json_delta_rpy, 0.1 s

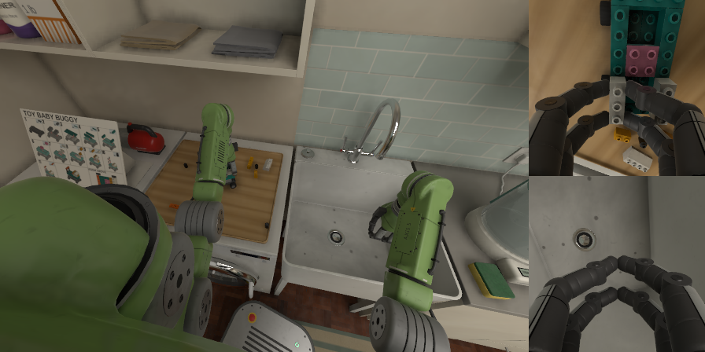R 510 -181 67, 0 0 -100, -99 -13 0, 0, tips 18 -5 146, 18 8 146, -18 7 146, -18 -7 146. L 501 399 101, 1 2 -100, 70 71 2, 9, tips 19 13 145, 18 -12 145, -18 -13 145, -18 12 145. Base. Camera 101 54 692, 58 27 -77, 43 -90 1

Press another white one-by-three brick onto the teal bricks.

{"left": {"grip": 0.00}}
